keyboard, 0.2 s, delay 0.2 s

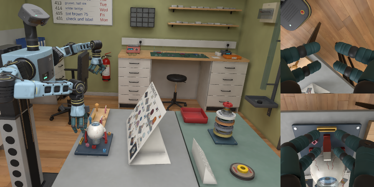R -281 547 959, 4 100 1, 1 -1 100, 23, tips 19 -20 131, 19 20 131, -19 20 131, -19 -20 131. L -309 437 1574, 0 100 0, 66 0 75, 20, tips 19 18 109, 19 -18 109, -19 -18 109, -19 18 109. Base. Camera 638, 1 34 94, 100 -3 0

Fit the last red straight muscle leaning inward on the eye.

R> d19 r7 w43 j1
